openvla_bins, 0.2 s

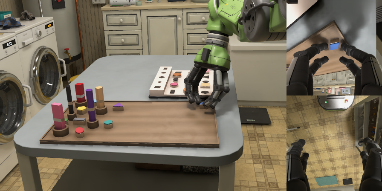R 569 -56 804, 5 93 37, -94 -8 33, 126, tips 18 -74 147, 18 74 147, -18 74 147, -18 -74 147. L 160 14 940, -23 97 5, 74 21 -64, 28, tips 18 22 146, 18 -22 147, -18 -22 147, -18 21 147. Base. Camera 401, -5 -93 -37

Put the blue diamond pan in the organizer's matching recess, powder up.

128 128 128 128 128 128 255 128 128 128 128 128 128 128 128 128 128 128 128 128 128 128 128 128 128 30 128 124 128 128 132 128 128 131 128 128 125 128 128 128 128
